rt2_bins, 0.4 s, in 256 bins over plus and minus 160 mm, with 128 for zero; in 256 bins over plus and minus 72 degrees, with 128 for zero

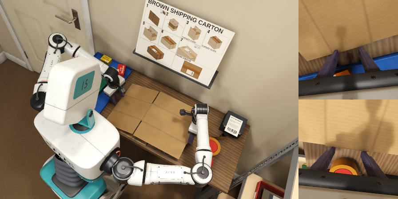R 492 -363 63, 1 -11 -99, 98 18 -1, 80. L 414 123 18, 11 -7 -99, -99 0 -11, 60. Base. Camera -166 -428 1293, 46 27 -84, 62 -78 9

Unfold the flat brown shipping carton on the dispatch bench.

0 114 143 174 130 129 124 96 133 123 135 97 136 123 135 128 128 128
